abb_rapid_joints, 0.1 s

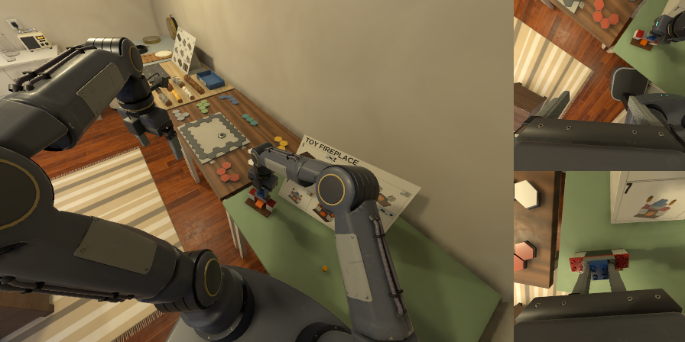R joints -39 77 10 56 -28 64 70, 465 206 89, 0 0 -100, -20 -98 0, 30. L joints 25 -10 -1 91 -18 90 -28, 285 438 401, 0 0 -100, 0 -100 0, 110. Torso joints 554. Base. Camera 41 35 764, 59 27 -76, 42 -91 0
T_ROB_R: MoveAbsJ [-39.0,76.8,10.1,56.4,-27.7,64.1,70.2], vmax, fine, tool0;
T_ROB_R: g_MoveTo 30.4;
T_ROB_L: MoveAbsJ [25.2,-9.9,-1.1,90.9,-18.1,89.8,-27.7], vmax, fine, tool0;
T_ROB_L: g_MoveTo 110.0;
Set_torso [554.1];
Set_base [0.0,0.0,0.0];

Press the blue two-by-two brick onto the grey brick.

T_ROB_R: MoveAbsJ [-39.0,76.8,10.1,56.6,-27.7,64.0,70.3], vmax, fine, tool0;
T_ROB_R: g_MoveTo 43.4;
T_ROB_L: MoveAbsJ [25.2,-9.9,-1.0,90.8,-18.1,90.0,-27.6], vmax, fine, tool0;
